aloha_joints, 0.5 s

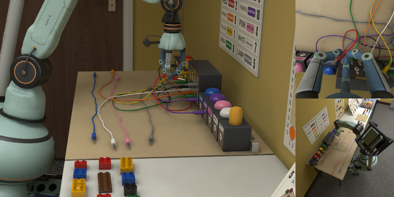R joints 36 7 92 8 70 -86, 410 -255 870, -1 -1 -100, 67 75 -1, 7, tips 0 -15 145, 8 8 143, -5 7 143. Torso joints 26. Base. Camera -372 -1710 1292, 41 86 -29, 90 -43 1
[0.623, 0.127, 1.600, 0.139, 1.217, -1.500, 0.05, 0.000, -0.015, 0.145, 0.008, 0.008, 0.143, -0.005, 0.007, 0.143, 0.026, 0.000, 0.000, 0.000]

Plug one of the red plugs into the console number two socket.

[0.394, 0.091, 1.614, 0.094, 1.205, -1.634, 0.06, 0.000, 0.009, 0.133, -0.013, -0.007, 0.127, 0.012, -0.008, 0.127, 0.026, 0.000, 0.000, 0.000]
